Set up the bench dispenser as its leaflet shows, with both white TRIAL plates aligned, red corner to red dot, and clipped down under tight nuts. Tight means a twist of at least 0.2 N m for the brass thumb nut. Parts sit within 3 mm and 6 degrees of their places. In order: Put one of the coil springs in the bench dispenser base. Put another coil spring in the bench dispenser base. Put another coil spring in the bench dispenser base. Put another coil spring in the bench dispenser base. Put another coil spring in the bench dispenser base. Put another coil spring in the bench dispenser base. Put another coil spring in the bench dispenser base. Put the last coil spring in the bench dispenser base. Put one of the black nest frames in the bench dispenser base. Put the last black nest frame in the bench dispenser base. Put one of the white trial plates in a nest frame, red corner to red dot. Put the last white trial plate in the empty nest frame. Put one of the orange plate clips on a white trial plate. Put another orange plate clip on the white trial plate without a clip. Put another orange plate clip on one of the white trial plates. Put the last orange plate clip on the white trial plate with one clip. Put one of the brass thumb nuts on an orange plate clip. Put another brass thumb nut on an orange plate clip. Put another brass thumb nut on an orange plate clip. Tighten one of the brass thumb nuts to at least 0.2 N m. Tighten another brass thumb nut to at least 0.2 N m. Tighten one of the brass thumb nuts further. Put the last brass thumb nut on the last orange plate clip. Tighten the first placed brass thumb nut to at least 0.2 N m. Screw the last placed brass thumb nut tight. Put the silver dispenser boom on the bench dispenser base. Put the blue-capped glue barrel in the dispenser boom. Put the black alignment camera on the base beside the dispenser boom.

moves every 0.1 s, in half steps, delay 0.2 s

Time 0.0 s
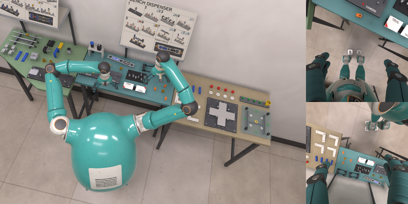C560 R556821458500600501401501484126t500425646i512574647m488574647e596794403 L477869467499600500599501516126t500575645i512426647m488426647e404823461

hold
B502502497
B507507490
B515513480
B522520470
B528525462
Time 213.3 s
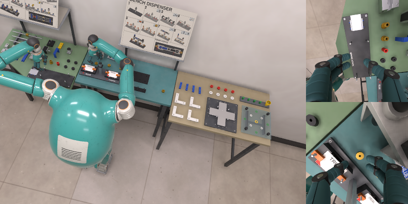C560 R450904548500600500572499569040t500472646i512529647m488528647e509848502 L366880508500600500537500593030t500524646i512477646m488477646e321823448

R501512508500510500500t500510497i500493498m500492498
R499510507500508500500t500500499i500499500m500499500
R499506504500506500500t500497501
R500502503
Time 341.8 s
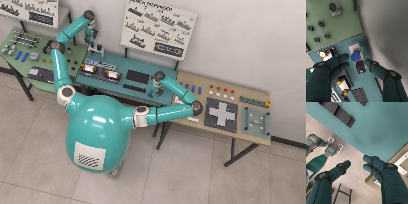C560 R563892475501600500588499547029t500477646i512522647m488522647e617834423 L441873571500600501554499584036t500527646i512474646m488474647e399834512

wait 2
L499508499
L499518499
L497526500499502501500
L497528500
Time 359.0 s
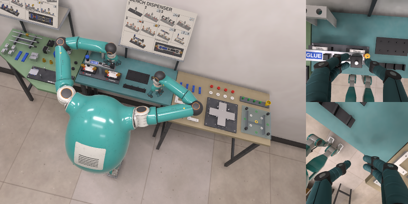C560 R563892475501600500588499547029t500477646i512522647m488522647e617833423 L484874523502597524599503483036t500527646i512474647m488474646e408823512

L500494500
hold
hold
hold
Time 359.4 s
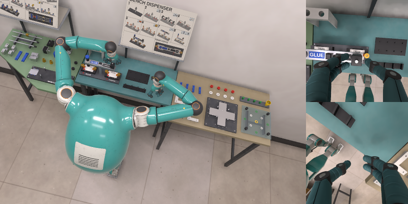C560 R563892475501600500588499547029t500477646i512522647m488522647e617833423 L484871523502597524599503483036t500527646i512474647m488474646e408822511

hold
L491494492499494499500
L475488483498488496500
L446486471498476493500e446484479
L417492464495464493500e416486468
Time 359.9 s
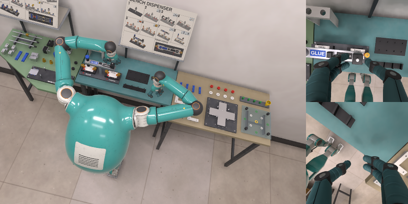C560 R563892475501600500588499547029t500477646i512522647m488522647e617833423 L482870522502597524599502486036t500527646i512474647m488474646e408821511

L394500465491454492500
L381508469487448491500
L375514472487446491500
L374516474487446494500
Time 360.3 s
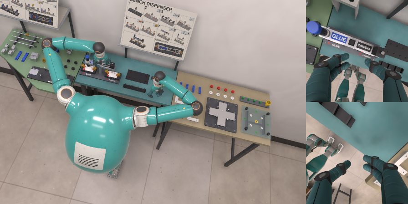C560 R563892475501600500588499547029t500477646i512522647m488522647e617833423 L463869515502598520599495515036t500527646i512474647m488474646e391820505

L375516475488448495500
L375516475488448495500
L375516475487446497500
L375516475487446499500
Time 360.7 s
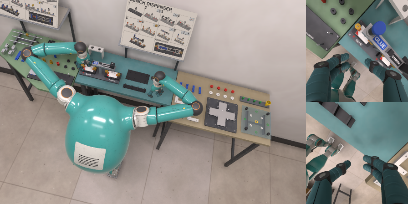C560 R563892475501600500588499547029t500477646i512522647m488522647e617833423 L435873509501599512584492553036t500527646i512474647m488474646e365823486

L380516476489450501500
L387514477490452499500e462510389
L405512480493460502500
L425510485496468502500
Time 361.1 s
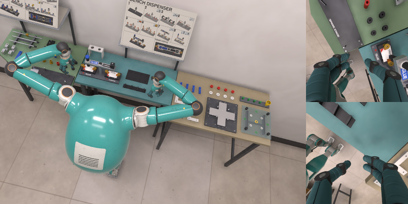C560 R563892475501600500588499547029t500477646i512522647m488522647e617833423 L408877503500600503556497583036t500527646i512474647m488474646e350825460

L451508489499480501500
L471504493500488500500
L486502498
hold
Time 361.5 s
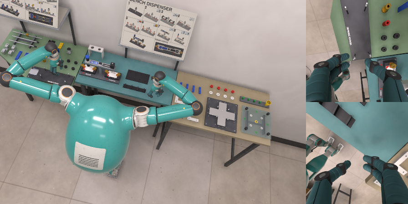C560 R563892475501600500588499547029t500477646i512522647m488522647e617833423 L393879500500600501537499593036t500527646i512474647m488474646e346827442

hold
hold
hold
hold
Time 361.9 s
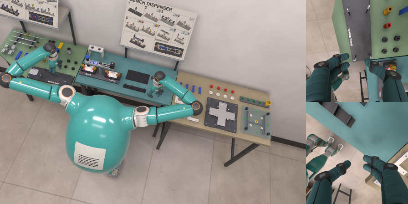C560 R563892475501600500588499547029t500477646i512522647m488522647e617833423 L392879500500600501537499593036t500527646i512474647m488474646e346827442

hold
hold
hold
hold
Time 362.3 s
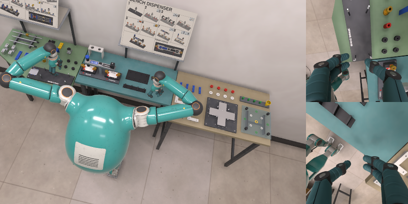C560 R563892475501600500588499547029t500477646i512522647m488522647e617833423 L392879500500600501537499593036t500527646i512474647m488474646e346827442

hold
hold
hold
hold
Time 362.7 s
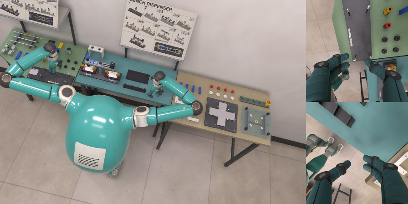C560 R563892475501600500588499547029t500477646i512522647m488522647e617833423 L392879500500600501537499593036t500527646i512474647m488474646e346827442

done
